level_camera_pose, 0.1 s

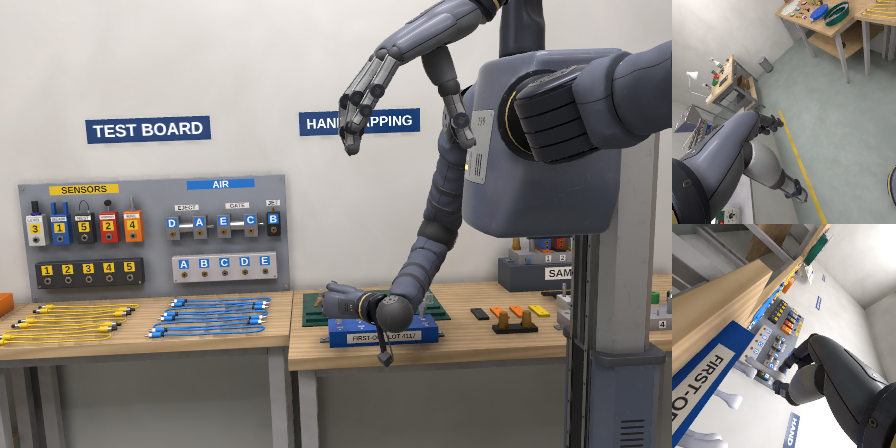R -10 398 1338, -4 2 100, -100 1 -4, 5, tips 15 33 124, 15 61 126, 7 45 62, -10 43 56, -22 41 51. L 74 20 624, 0 100 0, 100 0 4, 96, tips 15 12 123, 21 -106 124, 4 -106 125, -13 -107 122, -28 -104 102. Base. Camera 505, -1 17 99, 100 4 0
R498599584496502600400501496005t500500500i500500500m500500500r500500500l500500500 L519505406500600500600500504096t500500500i500500500m500500500r500500500l500500500 B500500500

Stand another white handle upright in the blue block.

R498600585496503600400501496000t501512496i502487495m500499501
